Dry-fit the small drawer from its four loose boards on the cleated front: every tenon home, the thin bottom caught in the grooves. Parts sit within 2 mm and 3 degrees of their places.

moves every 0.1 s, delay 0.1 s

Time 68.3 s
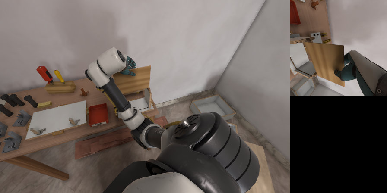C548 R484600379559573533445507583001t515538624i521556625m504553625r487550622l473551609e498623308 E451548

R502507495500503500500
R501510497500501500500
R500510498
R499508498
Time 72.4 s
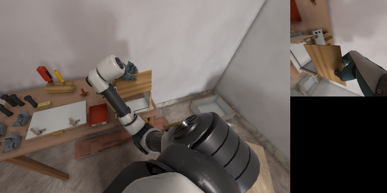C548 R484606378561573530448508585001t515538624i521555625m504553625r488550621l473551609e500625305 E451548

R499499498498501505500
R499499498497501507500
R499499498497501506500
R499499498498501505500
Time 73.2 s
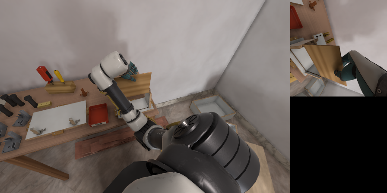C548 R484607377553581525450506586001t515538624i521555625m505553625r488550621l473551609e503625308 E451548

hold
hold
hold
hold
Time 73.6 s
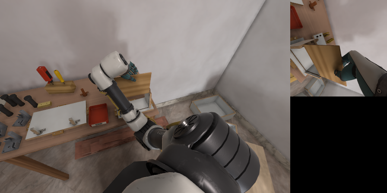C548 R484607377553581525449506586001t515538624i521555625m505553625r488550621l473551609e503625308 E451548

Rt500504499m499500500
hold
hold
R500497498
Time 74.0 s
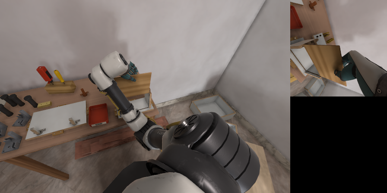C548 R484607377553581525450506586001t515538624i521556625m504553625r488550621l473551609e503625308 E451548

R500496498
hold
R500496499
R499498499501500499500
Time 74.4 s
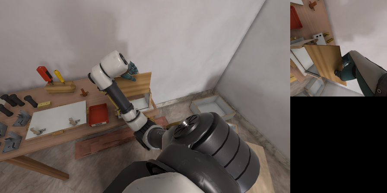C548 R484606377553581525449506586001t515538624i521556625m504553625r488550621l473551609e503624309 E451548

R499499498501501497500
R499501498501501497500
R499500499501501497500
R500499498501501498500
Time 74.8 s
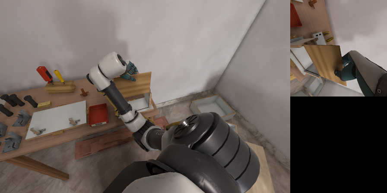C548 R484607377557578525451507587001t515538624i521556625m504553625r488550621l473551609e501625307 E451548

R500498498
hold
hold
hold
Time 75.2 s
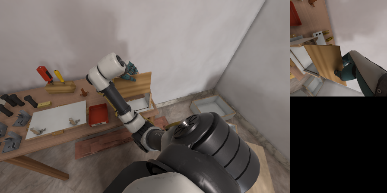C548 R484607377557578526451507587001t515538624i521556625m504553625r488550621l473551609e500625307 E451548

hold
hold
hold
hold
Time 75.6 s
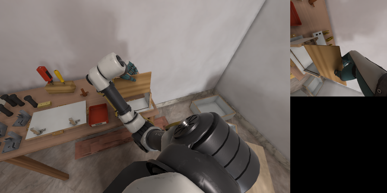C548 R484607377557578526451507587001t515538624i521556625m504553625r488550621l473551609e500625307 E451548

R499499499
R499500499
R500501499
R501502499
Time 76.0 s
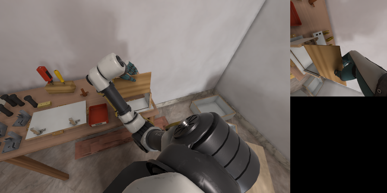C548 R483607378557578525451507587001t515538624i521556625m504553625r488550621l473551609e501625307 E451548

R502503499
R502504499
R501504499
R500502499
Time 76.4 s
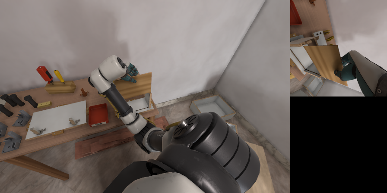C548 R484609378557578526451507587001t515538624i521556625m504553625r488550621l473551609e503626306 E451548

hold
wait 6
R500497498
R500496498
R500493499
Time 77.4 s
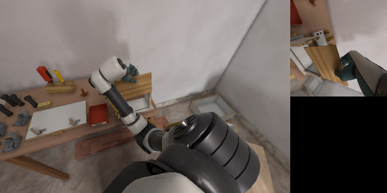C548 R484610378557578526451507587001t515538624i521556625m504553625r488550621l473551609e503626306 E451548

R500491499
R500490499
R499491498
hold
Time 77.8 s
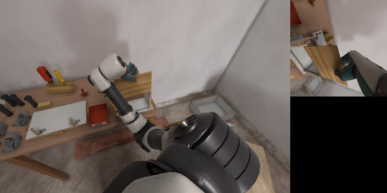C548 R484607378557578526451507587001t515538624i521556625m504554625r488550621l473551609e501625308 E451548

R500496498500500501500
R500498498499500504500
R500498498497500506500
R500499498497501506500
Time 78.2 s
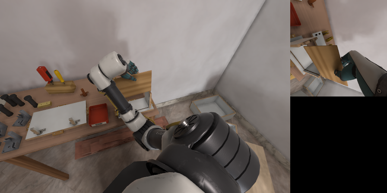C548 R484606378555579525451507587001t515538624i521556625m504554625r488550621l473551609e502624308 E451548

R499498498498501505500
hold
hold
R500498498t500503499m500498499r500499499
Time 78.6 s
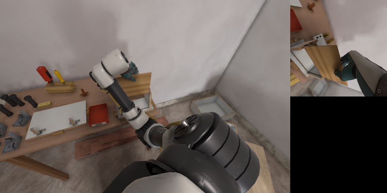C548 R484606377550584522451506587001t515538624i521556625m504554625r488550621l473551609e504624310 E451548

hold
hold
hold
Rr500501501
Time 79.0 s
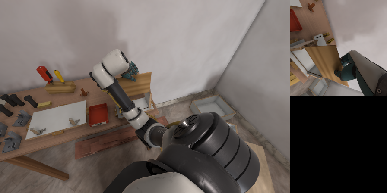C548 R484606377550584522451506587001t516538624i521555625m504553625r488550621l473551609e504624311 E451548

hold
hold
R499499498500500499500
R499500498499500498500
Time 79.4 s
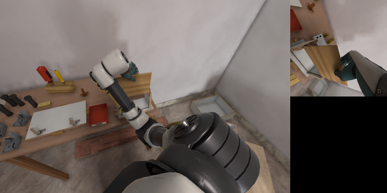C548 R484606377550584522451506587001t516538624i521555625m504553625r488551622l473551609e504624311 E451548

R500501499
R501502499
R502504499
R502504499
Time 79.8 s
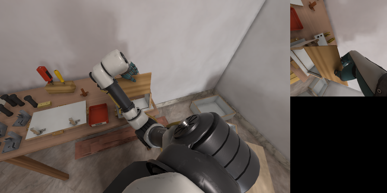C548 R484608377552583521452508587001t516538624i521555625m504553625r488551622l473551609e504624310 E451548

R501503499
R500501499
hold
hold
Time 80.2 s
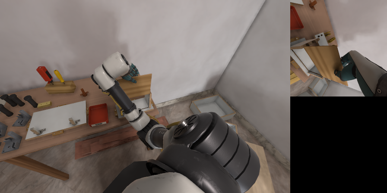C548 R484610378552583521452508587001t516538624i521555625m504553625r488551622l473551609e506625310 E451548

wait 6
R500497498
R500497498501501499500
R501496499502502499500
hold
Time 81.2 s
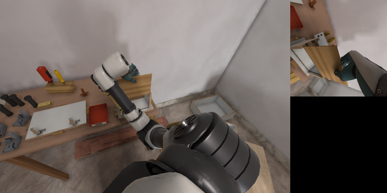C548 R485609378552582521453507588001t516538624i521555625m504553625r488551622l473551609e505625309 E451548

R500498499
R500500498
R500501498
R500501498
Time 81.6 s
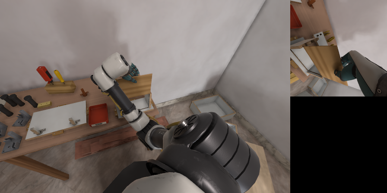C548 R485610378553582521453507588001t516538624i521555625m504553625r488551622l473551609e505625309 E451548

R500500499
hold
hold
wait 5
R499500498500500499500
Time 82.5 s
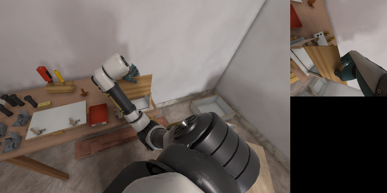C548 R485610378553582521453507588001t516538624i521555625m504553625r488551622l473551609e506625309 E451548

R497503497501500498500
R495507496502500497500
R495511496502500497500
R497515497501500497500
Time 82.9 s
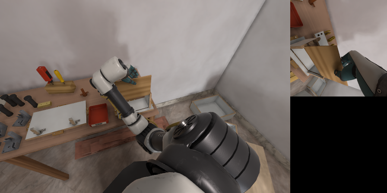C548 R483614377556580523453507588001t516538624i521555625m504553625r488551622l473551609e504627304 E451548

R499520498
R500527499
R500532499
R500534498
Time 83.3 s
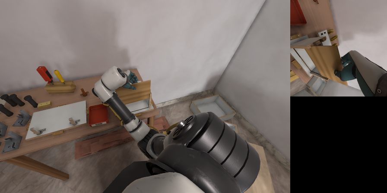C548 R483625377557579523454508588001t516538624i521555625m504553625r488551622l473551609e508631299 E451548

R499534498
R499533498
R500532499
R500524499
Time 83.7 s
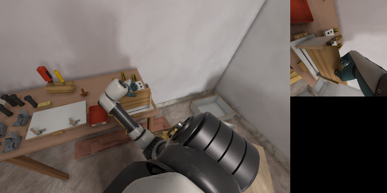C548 R483640377557579523454508588001t516538624i521555625m504553625r488551622l473551609e514633293 E451548

R500517499
R500510499
R500506499
R500503499
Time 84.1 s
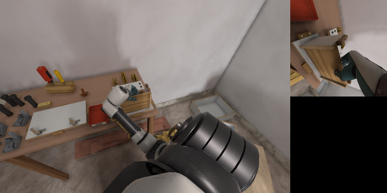C548 R483646377557579523454508588001t516538624i521555625m504553625r488551622l473551609e515634291 E451548

R500503498
R500502498
R499501499
hold
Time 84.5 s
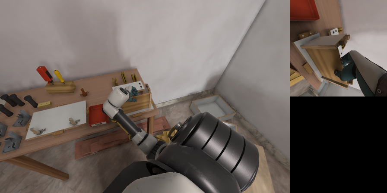C548 R483647377557579523454508588001t516538624i521555625m504553625r488551622l473551609e516634290 E451548

hold
hold
R500499499
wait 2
Rt500502500i500499500m500499500
Rt501500500i500499500m500499500
Rt500498500i500502500m500502500r500502500l500502500
Rt500496500i500504500m500505500r500505500l500505500
Rt500494500i500506500m500508500r500511500l500510500
Rt500496500i500504500
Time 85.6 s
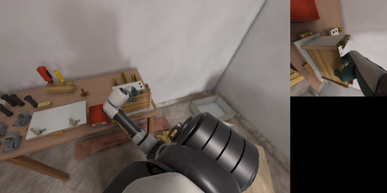C548 R483648377557579523454508588005t515536624i521557625m504555625r488553622l473554609e516634290 E451548

Rl500507500
hold
hold
hold
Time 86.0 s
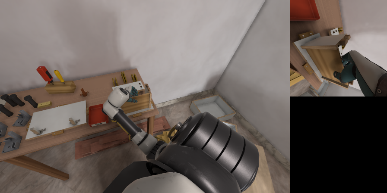C548 R483648377557579523454508588014t516532624i521561625m503561625r488562622l473564609e516634290 E451548

hold
hold
hold
R500499499
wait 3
R500494499t499488500i500512500m501512500r500511500l500512500
R500488499t499476500i500524500m501520500r500522500l498523501
R499479500t500467500i500533500m500531501r500530500l496530497
R499472500t501468499i500532499m500528502r500526501l499523495
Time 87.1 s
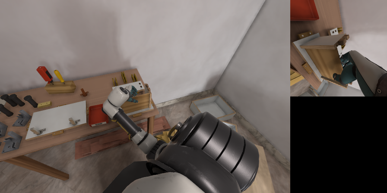C548 R483646377557579523453508588037t515521625i521573626m504572625r488574622l472577610e515634291 E451548

R498472503500500501500t500478498m500524500r500519499l502514494
R497476508499501504500r500511499l502508496
R494485517498502508500t500497499i500502499r500508499l501505497
R492492525496503511500m500502499l500502499
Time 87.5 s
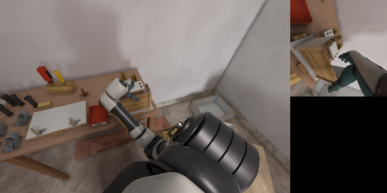C548 R482635380553582522454506589096t515488623i521604625m504605626r487603622l472602603e513631300 E451548

R490496530495504514500l500501500
R489497534495505516500i500503499
R489498536495504517500l500501500
R489497535496504517500
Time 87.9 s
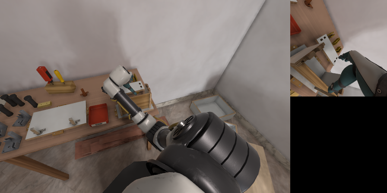C548 R478634391539591514458505591096t515488623i521603625m504607625r487607622l472604603e515626310 E451548

R489497535496505518500
R488498535496505518500
R489500534496504516500
R490503532497503513500
